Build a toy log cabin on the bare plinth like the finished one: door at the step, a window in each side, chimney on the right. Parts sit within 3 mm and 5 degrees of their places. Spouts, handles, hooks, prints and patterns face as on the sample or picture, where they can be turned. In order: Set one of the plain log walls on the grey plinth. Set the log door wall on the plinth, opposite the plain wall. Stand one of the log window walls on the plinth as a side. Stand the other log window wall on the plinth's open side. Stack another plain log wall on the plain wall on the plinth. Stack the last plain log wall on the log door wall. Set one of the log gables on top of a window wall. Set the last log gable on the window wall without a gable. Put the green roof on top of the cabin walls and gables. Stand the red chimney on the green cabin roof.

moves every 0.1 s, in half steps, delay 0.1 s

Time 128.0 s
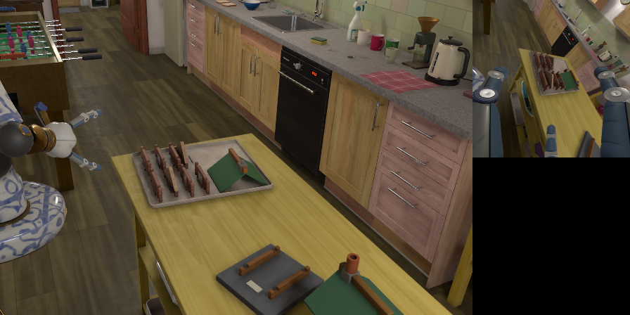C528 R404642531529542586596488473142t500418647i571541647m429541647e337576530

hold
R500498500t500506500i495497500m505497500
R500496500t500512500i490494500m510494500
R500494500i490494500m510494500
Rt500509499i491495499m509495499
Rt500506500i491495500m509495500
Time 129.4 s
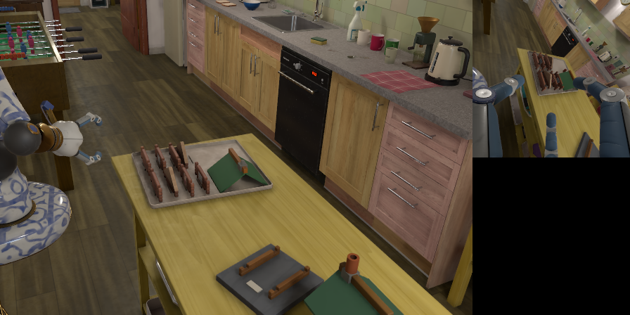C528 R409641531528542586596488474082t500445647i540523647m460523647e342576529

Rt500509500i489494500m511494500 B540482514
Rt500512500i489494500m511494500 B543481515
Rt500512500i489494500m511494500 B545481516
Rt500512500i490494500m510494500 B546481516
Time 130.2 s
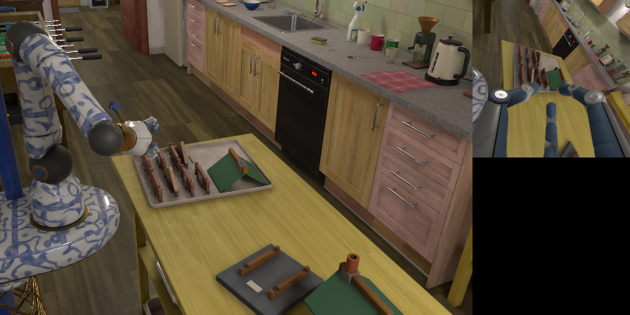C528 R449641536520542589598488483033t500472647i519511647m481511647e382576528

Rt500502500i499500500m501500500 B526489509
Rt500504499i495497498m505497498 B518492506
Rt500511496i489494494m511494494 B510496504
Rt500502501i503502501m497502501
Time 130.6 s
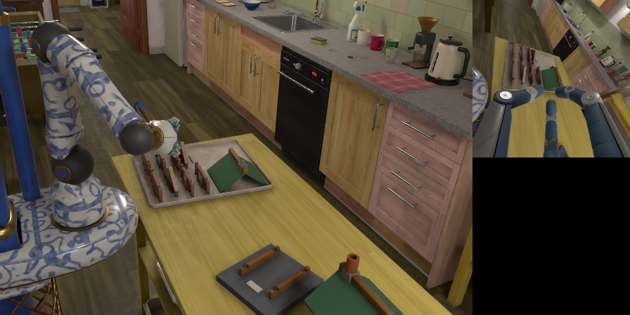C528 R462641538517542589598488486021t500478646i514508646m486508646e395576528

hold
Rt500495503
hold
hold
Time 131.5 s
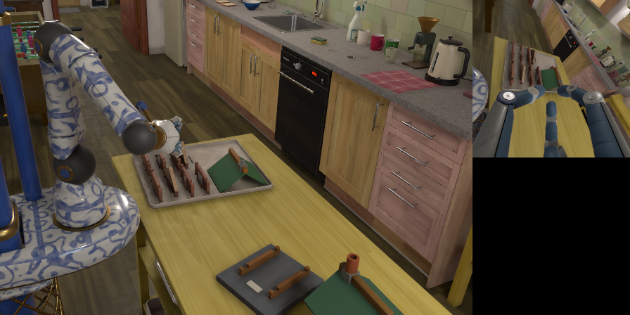C528 R462642539517542589599489487024t500480647i517510646m483510646e396576528

R510540535479484528500
R512552546470480534500
R514562556459478538500
R516568565449476536500
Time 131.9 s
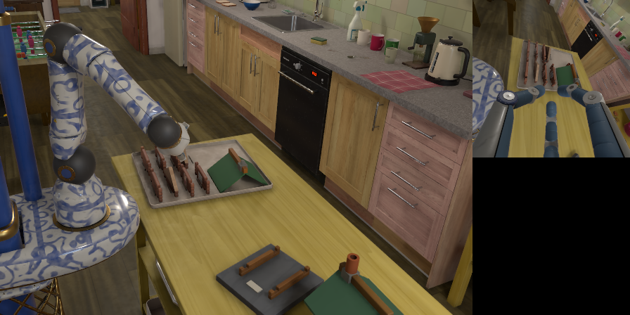C528 R464650546496557582600508499024t500480647i517510646m483510646e402577529

R520572574442474530500
R523572587436474518500e557512548
R524570604435476506500e549514564
R521564622437478490500e538516574
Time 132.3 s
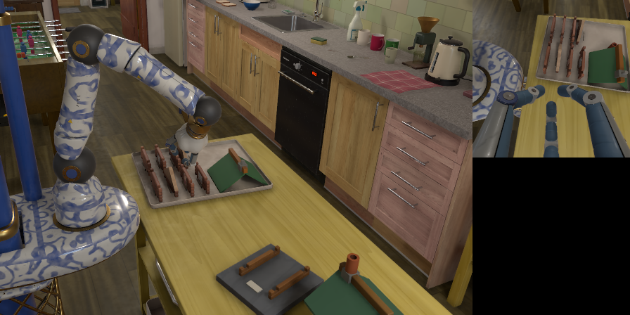C528 R467667561467581548594532509024t500480647i517510646m483510647e415579535

R517558639446478477500
R505552659458478468500
R487546673470480460500
R465538679485480460500
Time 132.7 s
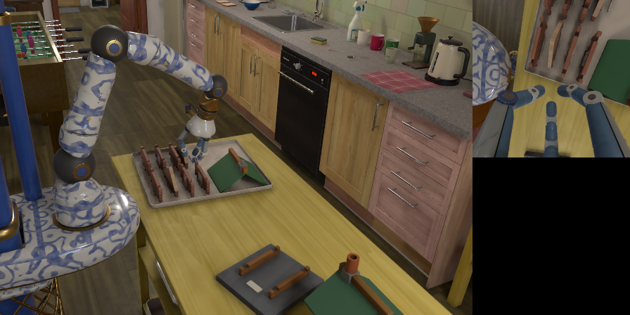C528 R471681591475597505596524514024t500480647i517510646m483510647e422583553

R445530676496480462500
R432524663505484468500
R424518643510486474500e470520553
R427514615513488480500e475516537
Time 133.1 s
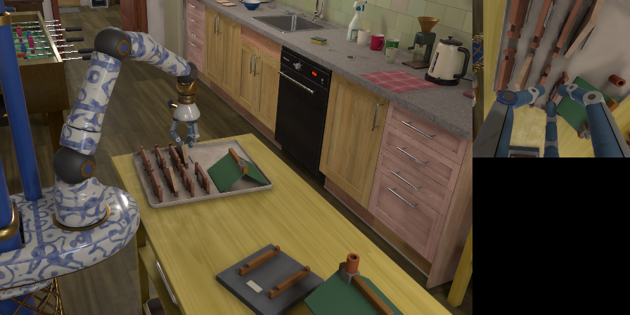C528 R461688629502600496596499527024t500480647i517510646m483510647e418589571

R440508583511490486500e478510526
R460504550508494492500
R481502520505498497500
hold
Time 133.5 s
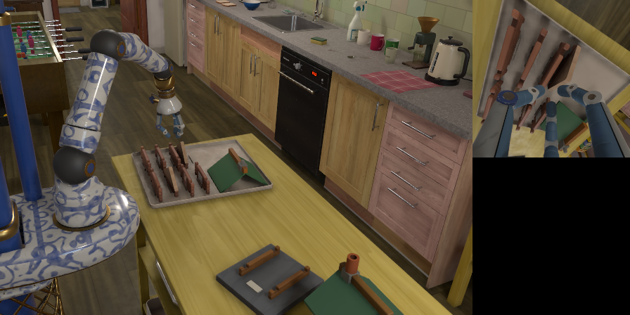C528 R448691649513599503593486534024t500480647i517510646m483510647e413592579

hold
hold
hold
hold
R504520501
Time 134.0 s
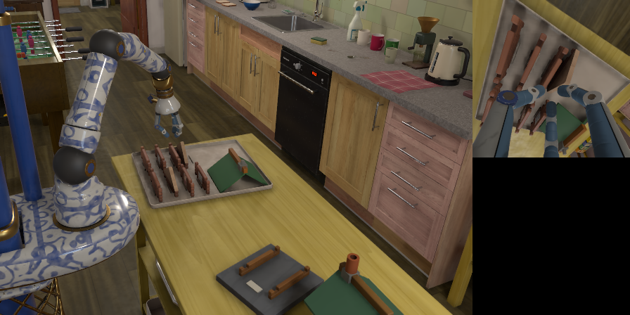C528 R447691650513599505593486534024t500480647i517510646m483510647e413592578

R505540503500498500500
R507554506
R505556505
R505550503
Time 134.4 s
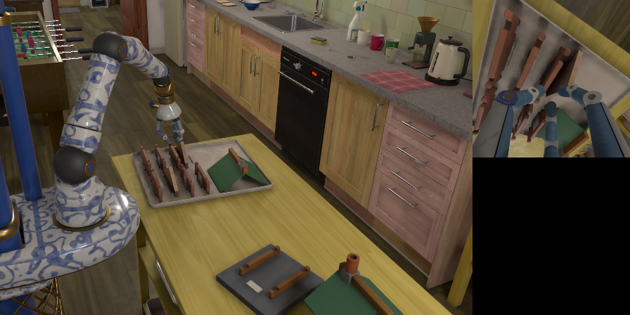C528 R448698650513599505593486535024t500480647i517510646m483510647e414595582

R504542501
R502536500
R502532500
R502518500
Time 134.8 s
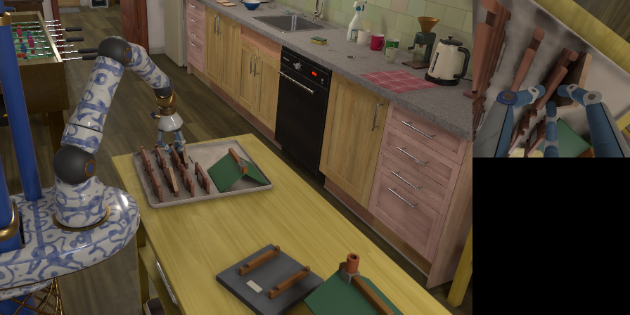C528 R449709651513599504593486534024t500480647i517510646m483510647e416599586

hold
hold
Rt500503500i498498500m502498500
Rt500502499i498499499m502499499
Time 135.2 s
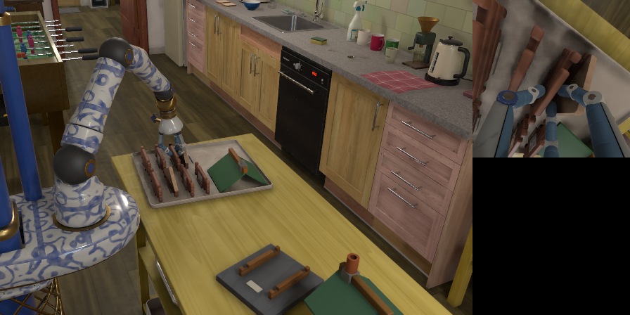C528 R449711651513599505593486535024t500480647i517510646m483510647e416600587

Rt500505498i494497497m506497497
Rt500501500i497498500m503498500
Rt500503499i497498499m503498499
Rt500504499i497497499m503497499
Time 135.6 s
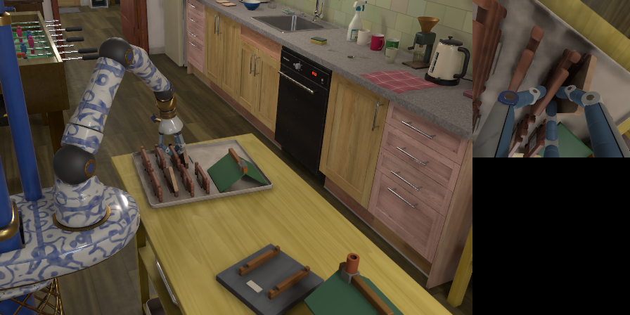C528 R449711651513599505593486535018t500482646i514509646m486509646e416600587

R500496500t500505498m504497498
R500476500i497497498
R500452498m502498499
R504426493500498500500i498498499
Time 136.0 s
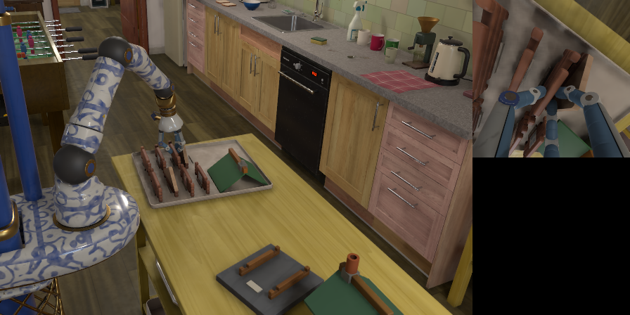C528 R449707651513599505593486535015t500482646i512508645m488508645e416599586

R510412484
R529428455500496502500
R547454427497494503500
R557474412498494502500
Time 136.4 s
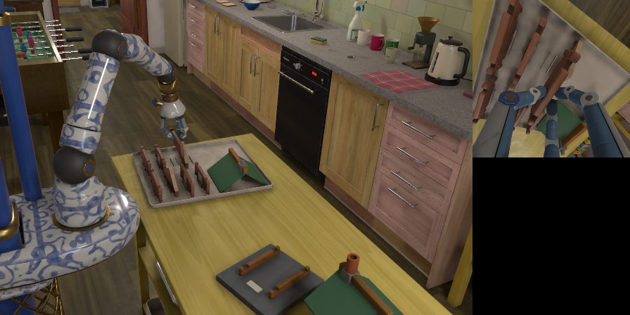C528 R454692644512599505592486537015t500482646i512508645m488508645e415591577

R558484409498494502500
R558490409498494502500
R560494409498494502500
R560496407498494502500i499497499m500497499
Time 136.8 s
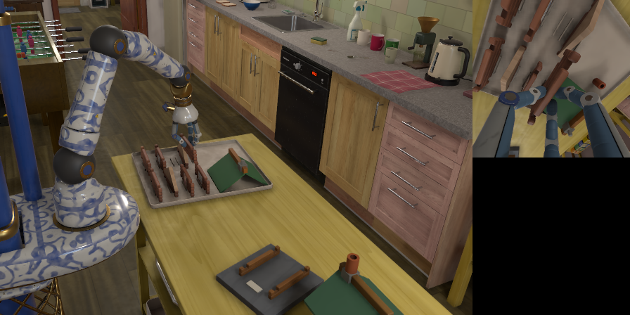C528 R467688624511599505590488541015t500482646i512508645m488508645e417586565

R560496407498494502500
R560498407498494502500
R560500409498494502500i498498499m502498499
R560502409498494502500
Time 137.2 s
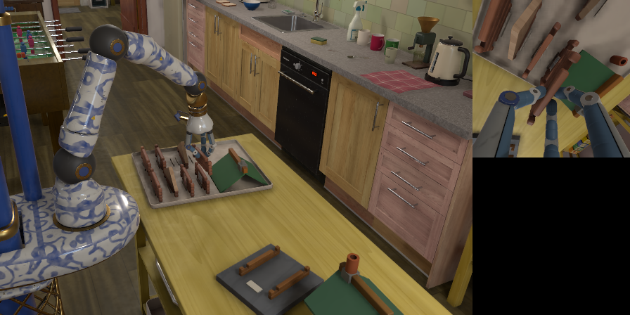C528 R480688603510599504588489546015t500482646i512508645m488508645e420583556

R560502409498494502500
R560504409500494502500
R560504409500494502500
R560504407498492502500
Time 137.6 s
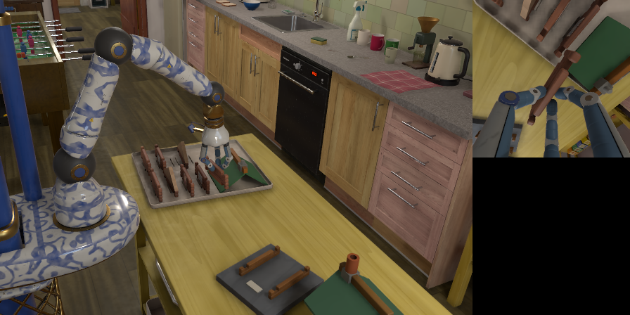C528 R493689583507600504586491550015t500482646i512508645m488508645e425583550

R560504409498492500500
R558506407498494500500
R560504407498494502500
R560504409498494502500
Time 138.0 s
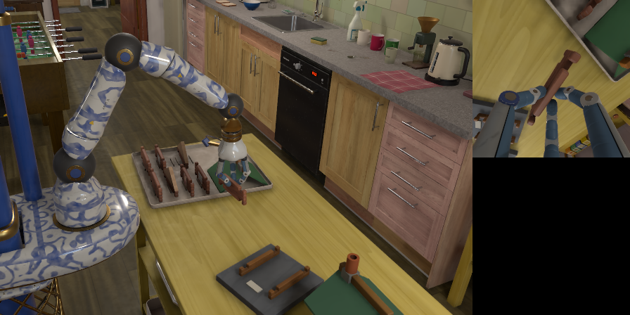C528 R506690562506600504583493555015t500482646i511508645m488508645e432586545

R560504409498494500500
R560504409498494500500
R560506409500494500500
R560506409500494502500
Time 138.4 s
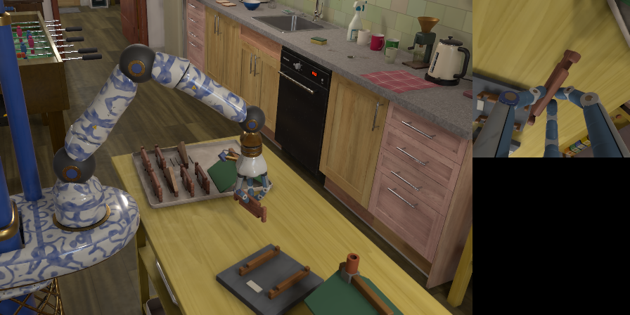C528 R520691542505600503580494559015t500482646i511508645m488508645e442591539

R560506407498494502500
R560508409498494500500
R560508409498494500500
R558508409498492500500
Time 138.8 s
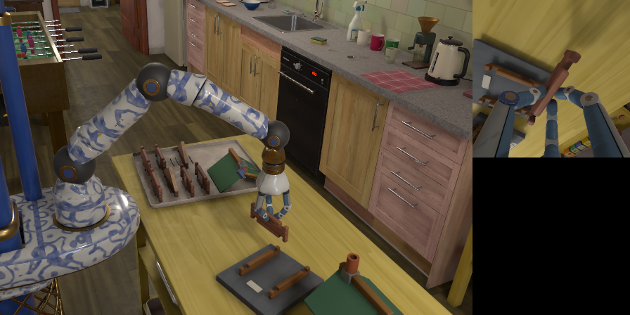C528 R533693521503600503578496563015t500482646i511508645m489508645e453600531

R554510414498494500500
R543514436500496500500
R530516458i499497499m501498499
R515510479498498498500
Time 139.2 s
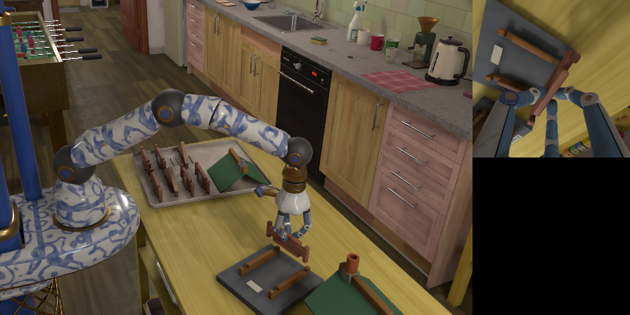C528 R543695505502600503575497566015t500482646i511508645m489508645e464613522

hold
hold
hold
R500516500500500502500
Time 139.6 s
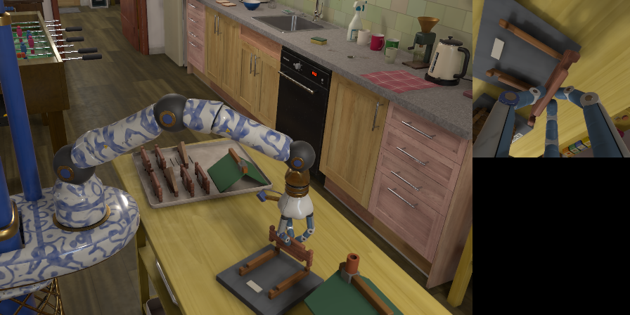C528 R544696503503600502574496567015t500482646i512508645m489508645e465615520

R500530500499500504500
R500532498
R500526498498500502500
R500522500
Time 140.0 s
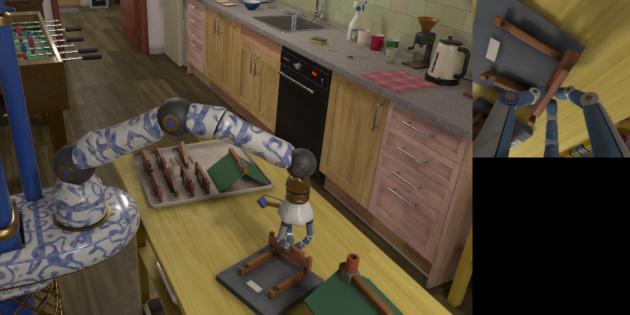C528 R544702503501600502574498567015t500482646i512508645m489508645e467618520

R502518502
R500516500m500497500
R498514500
R500508500
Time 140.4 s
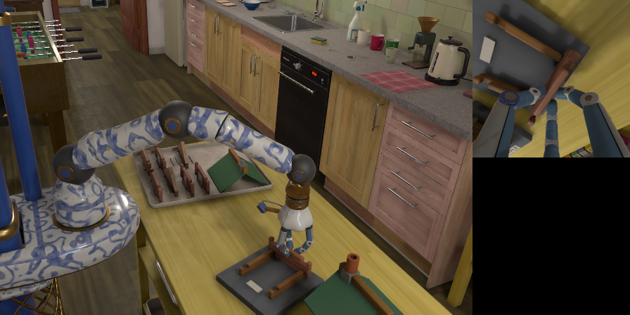C528 R545706503500600501574499567015t500482646i512508645m488508645e468620520

R500502500i499498499m502498499
hold
hold
Rt500503499m501498499
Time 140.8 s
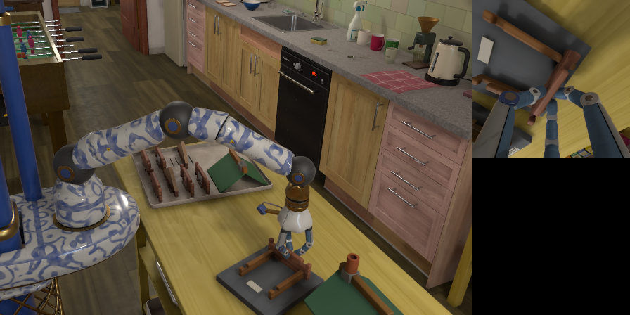C528 R544707503500600501574499567015t500482646i512508645m489508645e468620520

Rt500501500i500499500m500499500
Rt500499500i501500500m499500500
Rt500499500i501501500m498501500
Rt500498499i502501500m498501500
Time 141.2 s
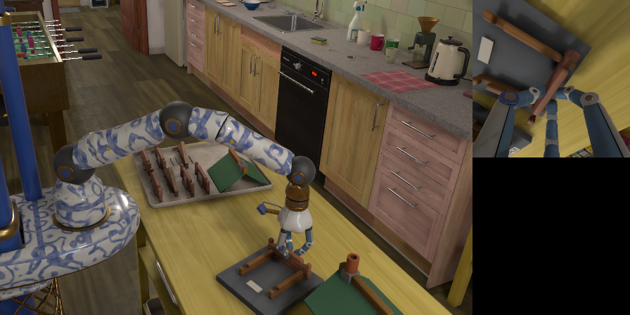C528 R544707503500600501574499567016t500481647i512508645m488508645e468620520

Rt500498499i503502500m497501500
Rt500498500
Ri503501501m496502501
R500496500i503501501m496502501
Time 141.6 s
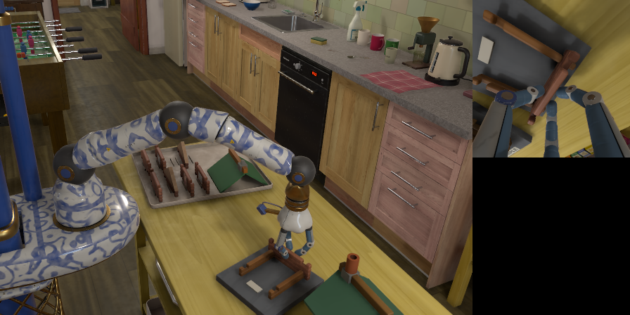C528 R544707503500600501574499567021t500479646i515510645m486509645e468620520

R498478502i503501501
R494460507502502500500i503501501m497501501
R476456532505504503500
R456462560509506506500
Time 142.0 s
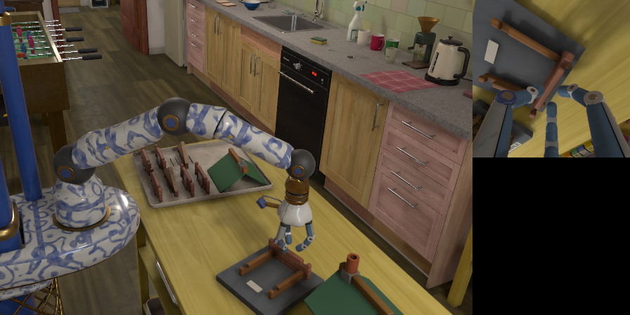C528 R543701504500600502575499566026t500478647i518511646m482511646e467618521

R444472575509508506500
R439484580511508507500
R438492582512508509500i501500500
R436496582512508509500
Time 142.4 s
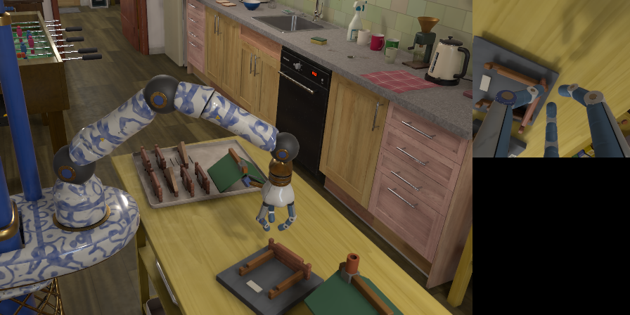C528 R531696521496599510579497561027t500478647i518511646m481511647e459606526

R436498584512510509500
R436498584510510509500
R438502582510508509500
R438504582512508509500
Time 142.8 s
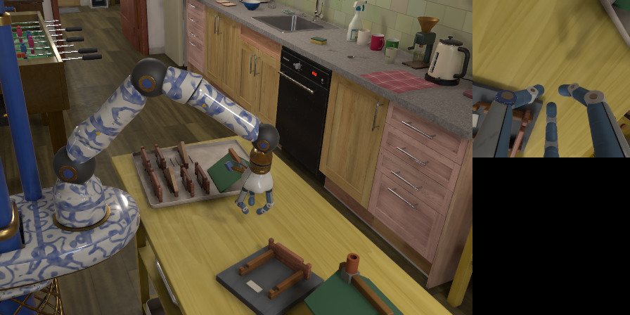C528 R517696540492598518583497555028t500478647i519511646m481511647e450597531

R438504584512508511500
R438504582512508511500
R438504582512508509500
R439506580510508509500
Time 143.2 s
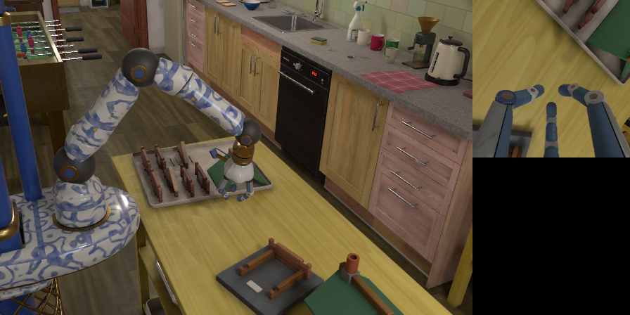C528 R503697558487595527587498550028t500478647i519511646m481511647e444592535

R438506582510508510500
R438506582510508510500
R439506580510508510500
R439506580512508511500
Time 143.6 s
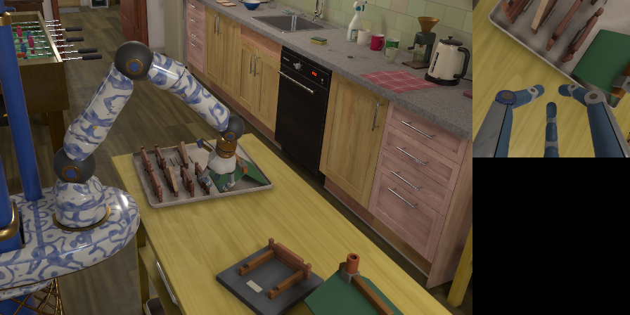C528 R489698577483592534590501544028t500478647i519511646m481511647e439589539

R438508582512508509500
R439508580510508509500
R441508579510508510500
R446510574510508510500
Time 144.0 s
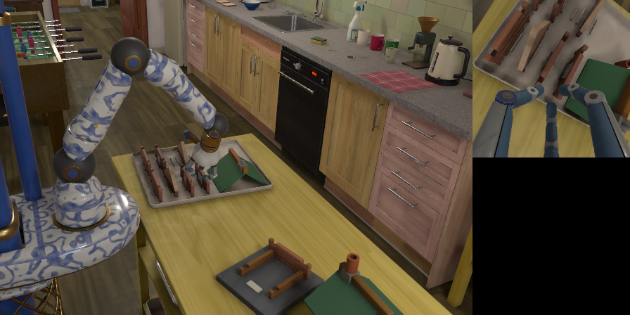C528 R475700595479588543592504538028t500478647i519511646m481511647e436588542

R457516556508504508500
R471516537505502505500
R488510518
R497502505502502500500
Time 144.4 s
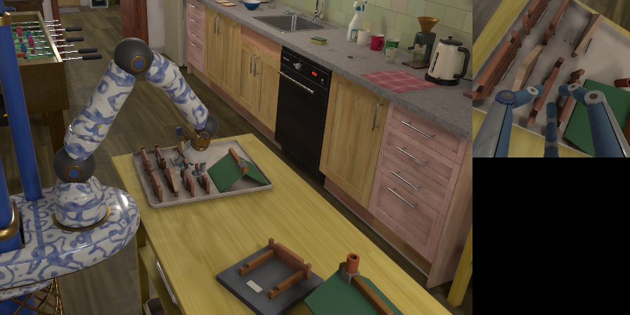C528 R467703606475585547593507536028t500478647i519511646m481511647e437589546

hold
hold
R497514503
R496528507
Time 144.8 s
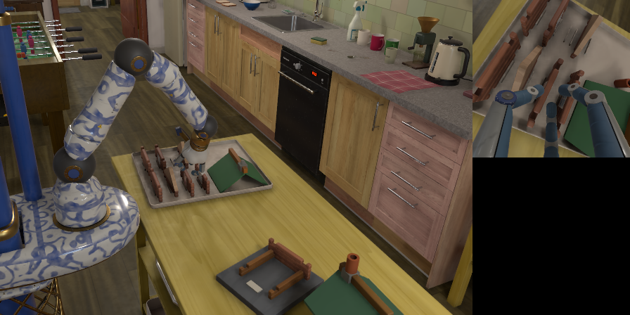C528 R467703607476584548593507535028t500478647i519511646m481511647e437589546

R496532507
R497532505
R497530503
R497524503
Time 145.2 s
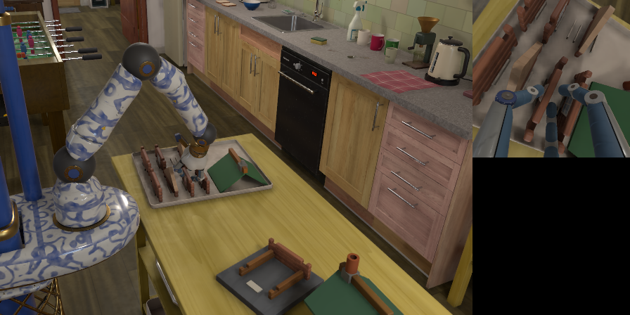C528 R466711608476584548593507535028t500478647i519511646m481511647e442592547

R498514502
hold
hold
Rt500503500i498499500m502498500
Rt500505500i496498500m504497500
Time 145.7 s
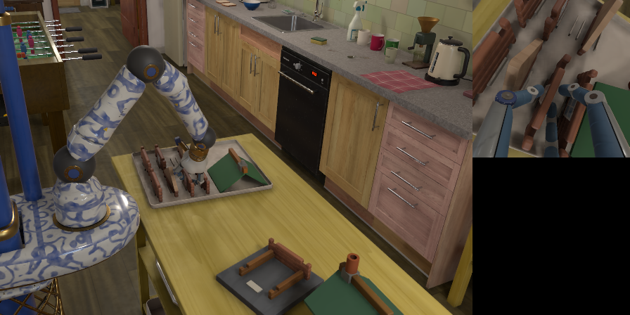C528 R466713608476584548593507535028t500478647i519511646m481511647e444594548

Rt500505500
Rt500504500i496498500m504498500
Rt500502499i498499499m502498499
Rt500504498i496497498m505497497
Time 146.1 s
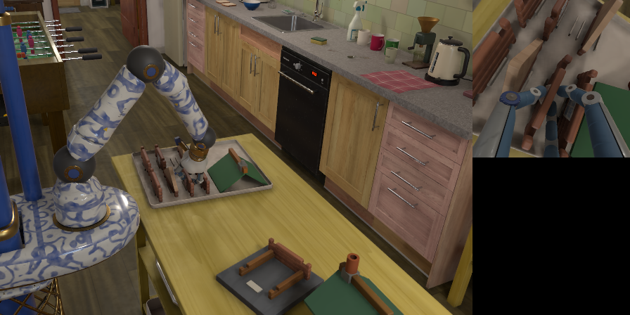C528 R466713608476584548593507535020t500483647i515509647m485509647e444594548

R500496500
R500478500t500505498i495497498m505496498
R503458495500504500500t500505498i496497498
R510444476500514500500m502497499
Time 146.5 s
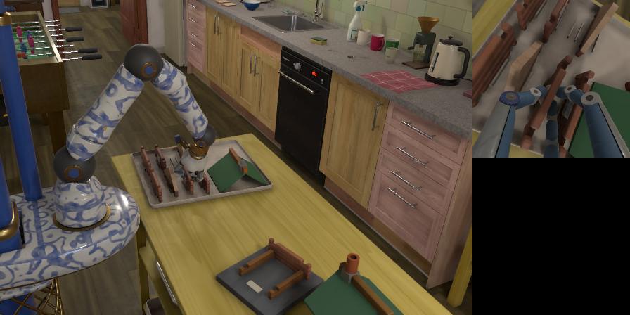C528 R466710608476584548594507535016t500483646i513509645m488508645e443593547

R518442455500526500500i499497499
R523454446500534500500
R524470442500536500500
R524480442500536500500
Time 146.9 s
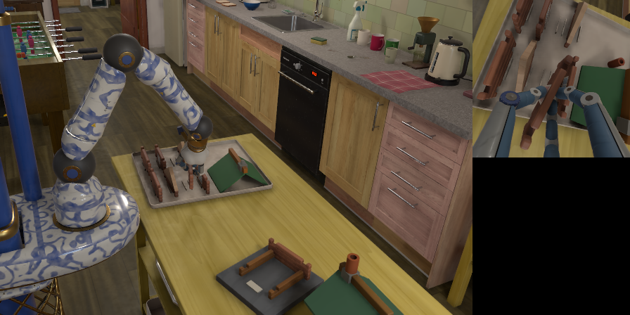C528 R470699599487584552599507514015t500483646i512509645m488508645e432585542

R524482440500538502500
R524486442500538502500
R525490442500536500500i500496499m501496499
R525490442498536500500
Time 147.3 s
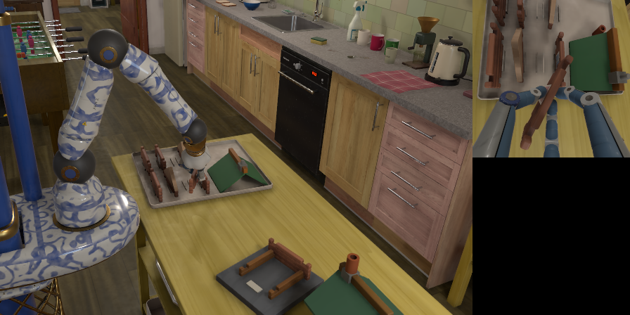C528 R476696586502584554599507486015t500483646i512509645m488508645e424582537

R524492442498536500500
R524494442500538500500
R525494442500538500500i498498499m503497499
R525494442500536500500
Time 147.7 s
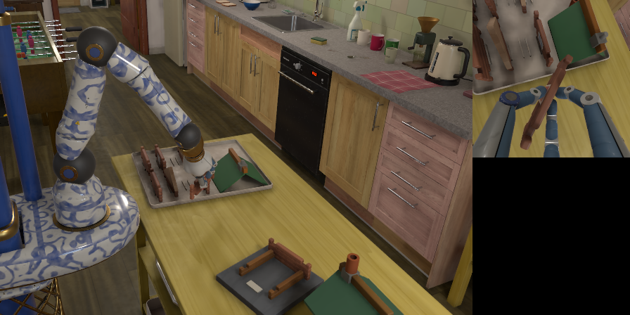C528 R482694573517584551591507459015t500483647i512508645m488508645e418580534

R525496442500536500500
R524496442498536500500
R523498444498536500500
R525498444500538500500
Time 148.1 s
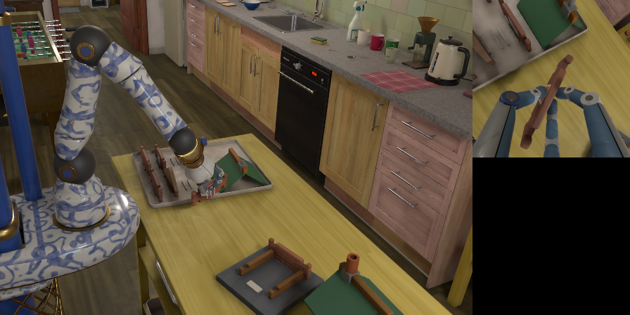C528 R488693559530584544576507435014t500483647i512509645m489508646e415579532

R525498442500538500500
R525498442498538500500
R525498444498538500500
R525500444500536500500
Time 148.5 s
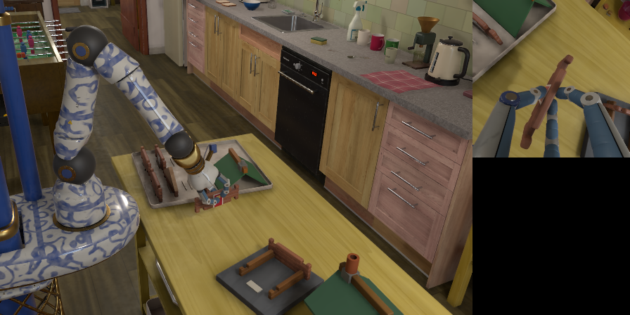C528 R494693546541584534554507416014t500483646i512509645m489508646e414578531

R525500442500536500500
R525500442500538500500
R525498444498538500500
R525500444498538500500
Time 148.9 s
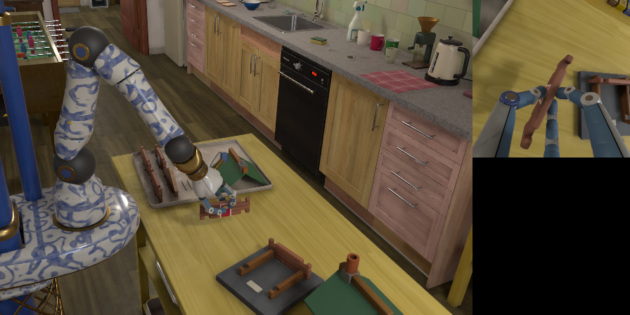C528 R499693533549584521528508404014t500483646i512509645m489508646e415579530

R525500444500536500500
R527500443500536500500
R527502443498538500500i499496499m501497498
R525502444498538500500
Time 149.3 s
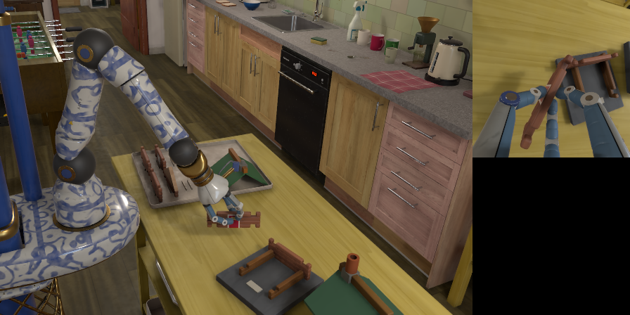C528 R505693520553585507501508400014t500483646i512509645m489508646e418580529

R525502444500538500500
R527502445500536500500i498498499m502497499
R527504445500536500500
R525506444500538500500
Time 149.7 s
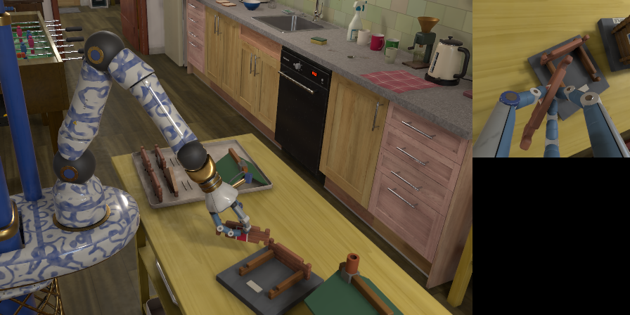C528 R511694507553585492473508404014t500483646i512508645m489508645e424581531

R525508444498538500500
R527510445498538500500
R527510443500538500500
R527512445500536500500
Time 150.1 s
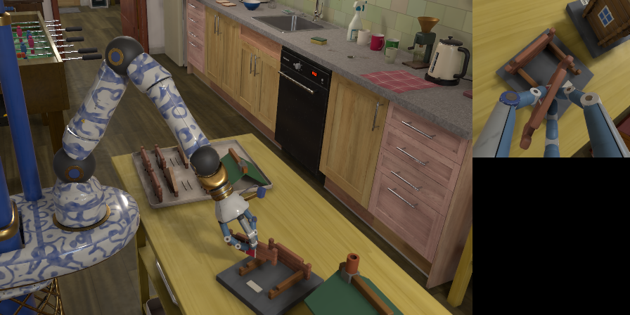C528 R517696494548585477447508416014t500483646i512509645m489508645e434586538

R524518448498534500500
R519526461498528500500
R512530476498518500500
R505520487
